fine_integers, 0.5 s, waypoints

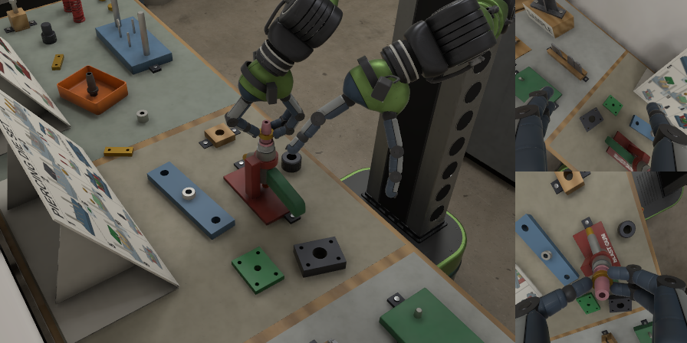R 582 167 141, 0 0 -100, -93 37 0, 19, tips 0 -19 128, 12 16 131, -12 18 131. L 612 391 252, 61 20 -77, 51 -84 19, 126, tips 0 75 145, 12 -74 147, -12 -74 147. Base. Camera 1070 819 823, -43 -59 -69, -81 59 0
58162,16669,14147,17557,-26019,16,1934,0,-1915,12829,1152,1632,13060,-1151,1825,13063,61177,39073,25224,-28120,-8953,-10742,12610,0,7517,14543,1151,-7406,14654,-1152,-7407,14654,0,0,0

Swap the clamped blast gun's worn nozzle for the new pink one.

58227,16683,12910,17595,-26035,7,466,0,-1766,12834,1152,1449,12902,-1152,1616,12967,61202,39127,25188,-28121,-8955,-10744,12610,0,7519,14542,1151,-7410,14652,-1152,-7410,14652,14,46,2
